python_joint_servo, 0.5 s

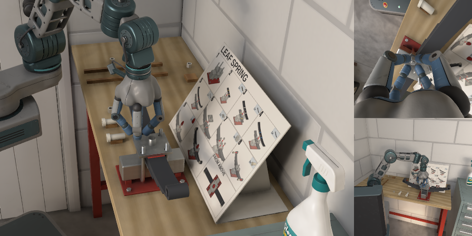R joints -4 89 27 79 0 75 -46, 261 -423 136, 0 0 -100, 78 -62 0, 21, tips 0 -20 157, 20 0 157, 0 20 157, -20 0 157. Torso joints 570. Base. Camera -388 -1307 913, 55 62 -56, 77 -64 5
arm.servo_j([-0.066, 1.558, 0.466, 1.378, -0.006, 1.300, -0.811])
arm.gripper.move(0.021)
arm.move_thumb(0.000, -0.020, 0.157)
arm.move_index(0.020, 0.000, 0.157)
arm.move_middle(0.000, 0.020, 0.157)
arm.move_ring(-0.020, 0.000, 0.157)
torso.move(0.570)
base.move(0.000, 0.000, 0.000)

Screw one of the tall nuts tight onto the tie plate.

arm.servo_j([-0.044, 1.541, 0.450, 1.402, -0.018, 1.291, -1.850])
arm.move_middle(0.000, 0.019, 0.157)
